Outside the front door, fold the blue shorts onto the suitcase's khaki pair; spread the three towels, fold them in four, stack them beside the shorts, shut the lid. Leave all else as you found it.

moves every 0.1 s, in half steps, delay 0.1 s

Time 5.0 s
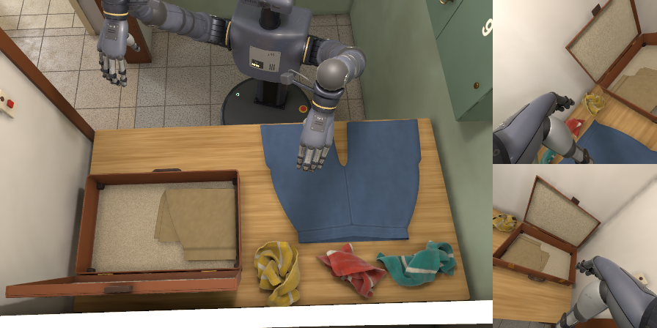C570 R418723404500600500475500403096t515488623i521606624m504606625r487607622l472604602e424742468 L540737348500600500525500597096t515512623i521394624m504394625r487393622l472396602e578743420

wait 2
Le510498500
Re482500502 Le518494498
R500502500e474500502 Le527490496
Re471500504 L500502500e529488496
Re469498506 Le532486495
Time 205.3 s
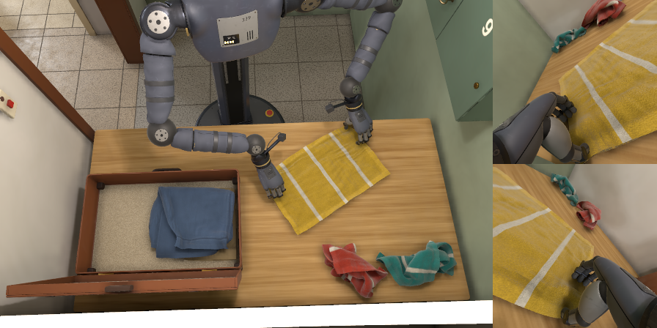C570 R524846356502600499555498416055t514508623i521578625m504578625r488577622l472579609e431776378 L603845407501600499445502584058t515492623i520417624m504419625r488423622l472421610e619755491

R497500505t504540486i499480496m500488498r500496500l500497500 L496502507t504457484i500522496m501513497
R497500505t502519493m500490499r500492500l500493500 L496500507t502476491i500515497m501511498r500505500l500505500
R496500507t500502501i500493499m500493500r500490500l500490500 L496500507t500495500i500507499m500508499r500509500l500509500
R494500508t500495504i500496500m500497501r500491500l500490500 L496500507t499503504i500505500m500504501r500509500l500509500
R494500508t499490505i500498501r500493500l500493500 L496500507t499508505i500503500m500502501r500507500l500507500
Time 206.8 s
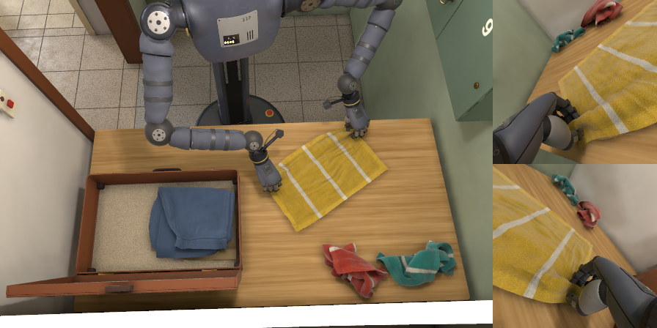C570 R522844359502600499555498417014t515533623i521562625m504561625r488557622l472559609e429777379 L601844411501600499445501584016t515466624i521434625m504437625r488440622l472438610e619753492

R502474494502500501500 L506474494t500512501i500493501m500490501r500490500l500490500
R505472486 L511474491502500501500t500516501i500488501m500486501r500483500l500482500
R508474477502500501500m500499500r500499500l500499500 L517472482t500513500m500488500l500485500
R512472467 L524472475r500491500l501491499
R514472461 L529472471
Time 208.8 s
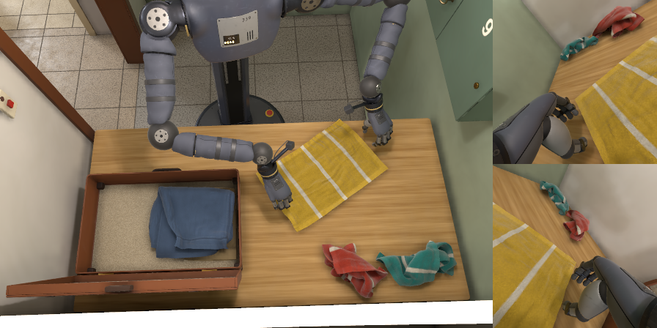C570 R529828341501600500555500416040t515520625i521574626m504575625r487576622l472577609e436765370 L614828397500600500445500584041t515481624i521425625m504425625r488425622l473423609e623745488

R505532511497500501500t501506499i500496499r500497500l500497500 L481532497t500499500i501500500m499500500r500503500
R507536512t500501500i500499500l500499500 L476538496498498499500t501487497i500506499m500503499
R507536512498498499500m500499500l500499500 L479536495t499500500i500501500m499500500
R504532508r500499500 L485532497498500499500t501488498i500507499m500504499
R504528505 L489526498t499503501i500499500m500499500
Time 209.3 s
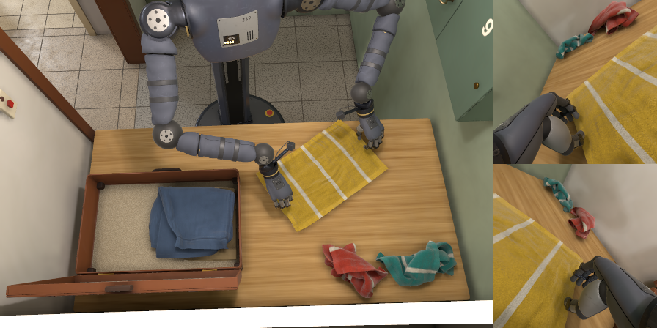C570 R531837343501600499556499417032t515524624i521570626m504571625r487571622l472573609e438770373 L609837396501600499444501583028t515473623i521431625m504428625r488429622l473427609e620755487

R502522501 L494522498t500504501i500498501m500501501e494514494
R501520503 L497520501m500500501
R499518502 L500518500
R500518500 L502518501
R499516497 L500516500
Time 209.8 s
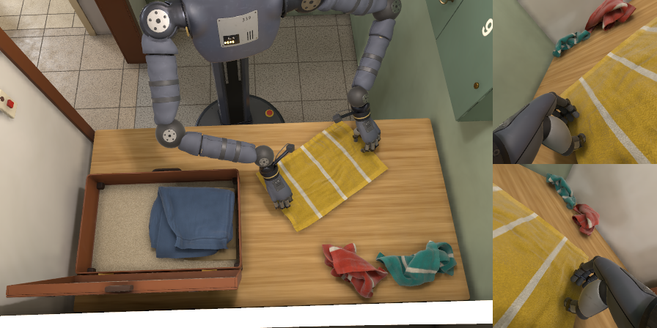C570 R531843344501600499556499417032t515524624i521570626m504571625r488571622l472573609e439773375 L608843396501600498445502583032t515477624i521429626m504430625r488429622l473427609e618759486

R500514500 L500514500
R500508500e503498499 L500510500
R500504500e502496497
Li500500499
hold
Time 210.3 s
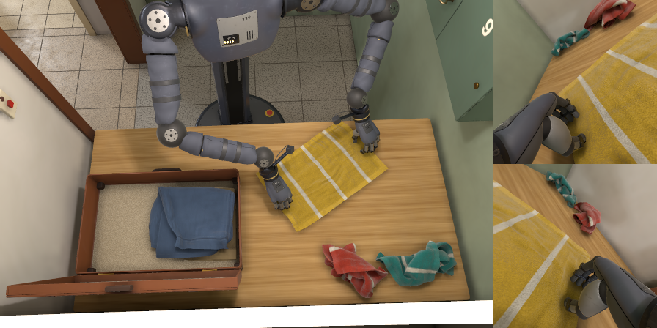C570 R531845344501600499556498417032t515524624i521570626m504571625r488571622l472573609e440773376 L608845396501600498445502583032t515477624i521429626m504430625r488429622l473427609e617761486

hold
Rt500505500i501494500m500495500r500495500l500495500 Lt500495500i500504500m500505500r500505500l500505500
Li500503500
Rt500505500i500493500m500495500r500494500l500495500 Li500504500m500505500r500505500l500505500
R500502500t500505500i500493500m500495500r500494500l500495500 Lt500495500i500504500m500505500r500505500l500505500
Rt500505500i500493500m500495500r500494500l500495500 Lm500505500r500505500
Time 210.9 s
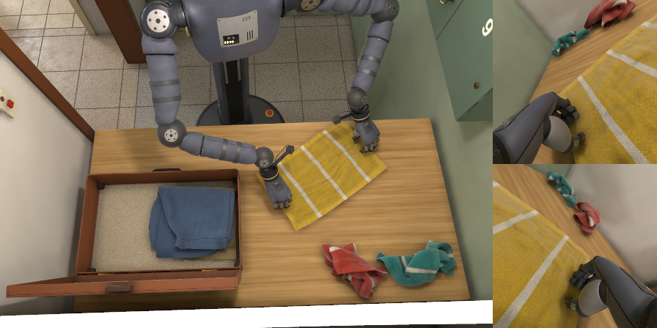C570 R531845344501600499556498417022t515528625i521564626m504565625r488565622l472568609e440773376 L608845396501600498445502583024t515473624i521433625m504435625r488434622l473433609e617761486

Rt500505500i500492499m500495500r500494500l500495500 Lt500495500i500504500m500505500r500505500l500504500
Rt500506500i500492499m500495500r500494500l500495500 Lt500495500i500504500m500505500r500505500l500504500
Rt500506499i500493499m500495500r500494500l500495500 Lt500495500i500504500m500505500r500505500l500504500
Rt500506500i500494500m500495500r500494500l501495500 Lt500495500i500504500m500505500r500505500l500504500
Rt500506500i500494500m500495500r500494500l501495500 Lt500494500i500504500m500506500r500505500l500504500
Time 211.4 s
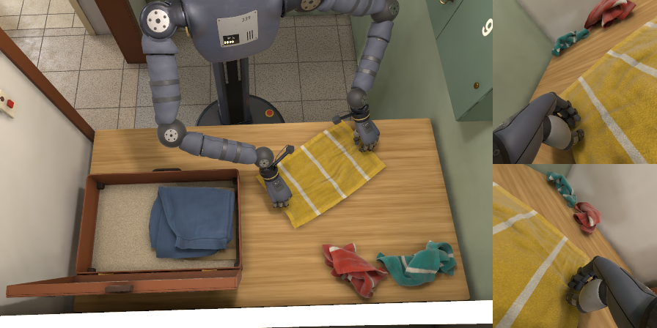C570 R531845344501600499556498417007t515534625i521554626m504558625r487556622l472560609e440773376 L608845396501600498445502583012t515467625i521439625m504442626r488442622l473439609e617761486

Rt500506500i500494499m500495500r500494500l500495500 Lt500494500i500504501m500506500r500505500l500504500
Rt500508499i500494498m500495500r500494499l500495500 Lt500494499i500504500m500506499r500506500l500504500
Ri499497499m500495500l500495500 Lt500493500i500506500m500506500r500506500l500504500
Rt500505498m500494499l500495500 Li500507499m500506499r500506500l500505500
Rt501510497i499494498m500498499r500499500 Lt500496499m501506499l500505500
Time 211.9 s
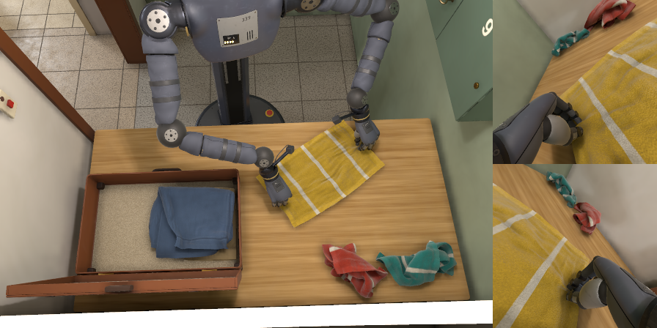C570 R531845344501600499556498417001t515535626i521551626m504551626r487547621l472552609e440773376 L608845395501600498445502583002t515463626i521444626m503448626r487450622l472445609e617761486

Rt503527490i498485494m501495497 Lt500497498i500508498m501502498l500505500
Rt506543479i497477489m501491494
Rt508549471i498472485m501488493 Lt500493498m500503498
Lt502475491i499511495m500507497
Lt505460480i498519490m501512494
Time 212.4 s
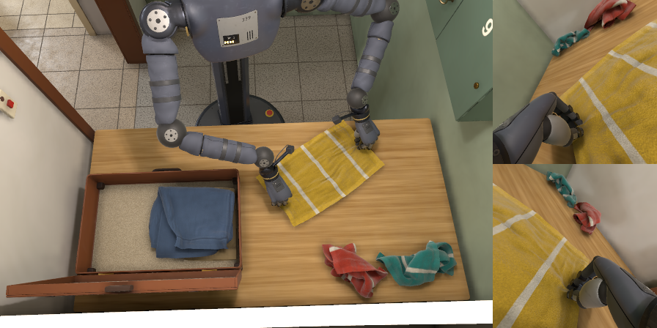C570 R531845344501600499556498417000t515539625i521550625m504551625r487547621l472549609e440773376 L608845396501600498445502583000t515464625i521448626m504449625r488453622l472451609e617761486

Rm501488493 Lt507452471i497524487m502514493
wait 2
Lt507454472i497526487
Lt506453472
Li497527486m503513493
Lt506453471
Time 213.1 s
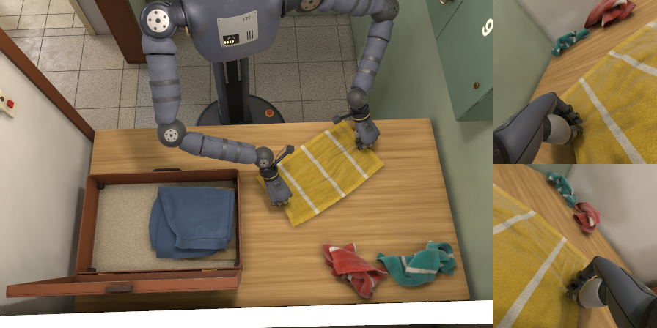C570 R531845344501600499556498417000t516539625i521550626m505551626r487547621l472549609e440773376 L608845396501600498445502583000t516461625i522447626m502452625r488454622l472451609e617761486

R500502500 L500502500
R500500500 L500500500m502514492
R500496500 L500494500
R501488498502500501500 L500488500502500501500
R499482497 L500484500
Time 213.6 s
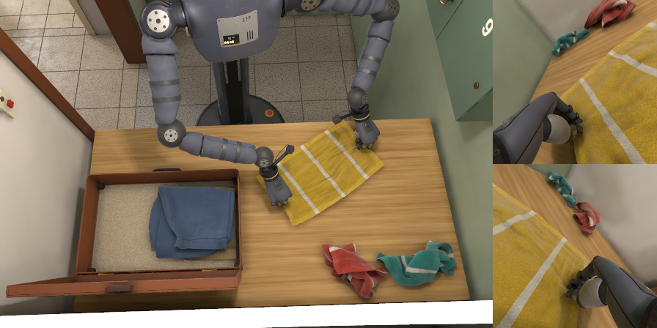C570 R531845344501600499556499417000t516539625i521550626m505551626r487547621l472549609e440773375 L608845396501600498445502583000t516460625i522447626m503451626r488454622l472451609e617761486

R498478499 L500478500
R499476502 L500474500
R500470500498500499500 L502470501498500499500
R500466500497500498500 L502468501497500498500
R498464499495500497500 L501466503497500498500
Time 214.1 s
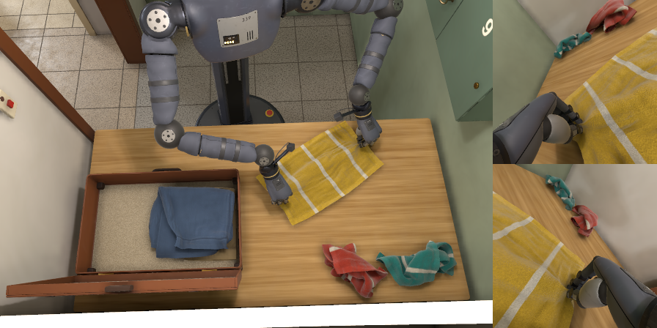C570 R531839344501600499556499417000t516539625i521550626m505551626r487547621l472549609e438771374 L609839396501600498445502583000t516460625i522447626m503451626r488454622l472451609e619756486

R497464501495500497500 L499464502497500498500
R497466501e492484490 L500464500497500498500
R500466500497500498500e492482490 L500466500497500498500
R500466500497500498500 L502466501497500498500
R501466498497500498500 L504466501497500498500
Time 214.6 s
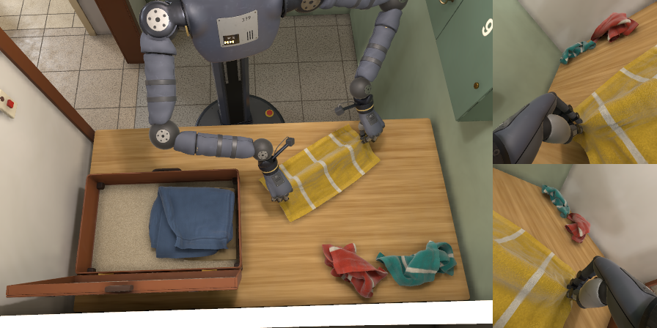C570 R531829343503600495556494417000t516539625i521550626m505551626r487547621l472549609e436768372 L609829396503600495445506583000t516460625i522447626m503451626r488454622l472451609e622750488

R507468493495500497500 L509468494495500497500
R513472487 L515472488495500497500
R522474481497500498500 L522474481497500498500
R528476473495500497500 L528478476497500498500
R532480471495500497500 L533480472495500497500
